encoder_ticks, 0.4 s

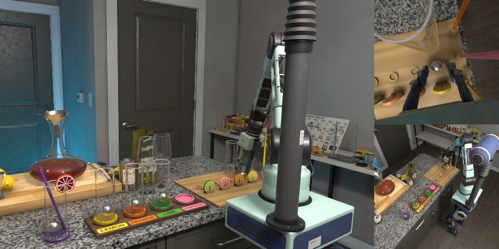R joints 43 30 8 112 12 27 -46, 466 -267 970, 26 0 -97, -1 -100 -1, 53. Torso joints 424. Base. Camera -521 728 1397, 81 -56 -16, -57 -82 2
2536,2387,2137,3325,2181,2350,1523,53,424,0,0,2048

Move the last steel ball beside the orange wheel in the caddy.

2535,2401,2138,3323,2182,2337,1522,52,424,0,0,2048
